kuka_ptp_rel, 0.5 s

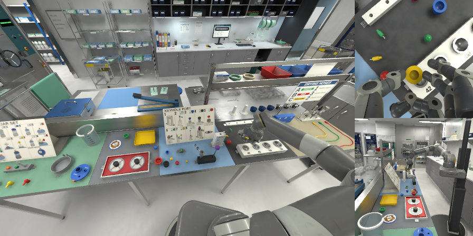R joints 69 71 77 100 -109 75 125, 665 -225 113, 29 -12 -95, -40 -92 0, 35, tips 0 -30 176, 30 39 178, 0 29 178, -30 -25 119. Torso joints 864. Base. Camera 21 174 838, 71 15 -68, 21 -98 0

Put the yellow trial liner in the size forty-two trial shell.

PTP_REL {A1 2.95, A2 -0.76, A3 -0.56, A4 5.20, A5 -2.87, A6 0.62, A7 10.22}
GRIP(20.7)
SET_torso({t1 -0.8})
